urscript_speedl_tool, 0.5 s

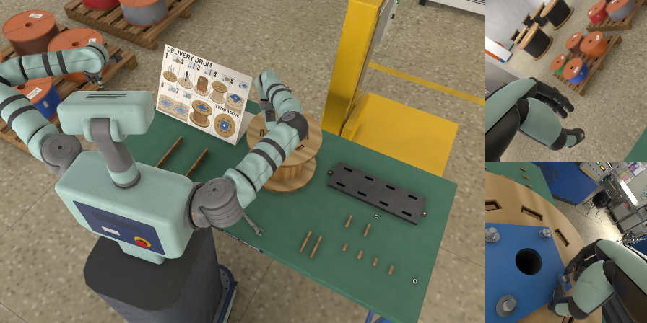R 90 1095 877, -1 100 1, 6 1 -100, 12, tips 14 22 91, 14 56 91, 5 37 62. L -528 941 1006, 0 100 0, 73 0 -68, 27, tips 13 -20 104, 18 -59 105, 3 -59 105. Base. Camera 1289, -1 82 57, 100 1 0

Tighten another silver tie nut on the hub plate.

speedl(in_tool([0.004, 0.002, 0.000, -0.01, -0.02, -2.15]), a=5) # right
rq_move(219) # right
set_thumb([0.000, 0.000, 0.000]) # right
set_index([0.000, 0.000, 0.000]) # right
set_middle([0.000, 0.000, 0.000]) # right
speedl(in_tool([0.000, 0.000, 0.000, 0.00, 0.00, 0.00]), a=5) # left
rq_move(171) # left
set_thumb([0.000, 0.000, 0.000]) # left
set_index([0.000, 0.000, 0.000]) # left
set_middle([0.000, 0.000, 0.000]) # left
set_base([0.000, 0.000, 0.000])
